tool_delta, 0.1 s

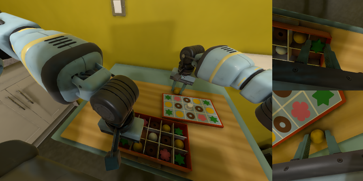R 234 380 402, -1 100 0, -86 -1 51, 36. L -39 348 123, -1 100 0, -96 0 27, 32. Base. Head 15 44. Camera 409, 0 69 72, 100 0 0

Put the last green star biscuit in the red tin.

R500500501500500500497 L500500500500500500507 B500500500
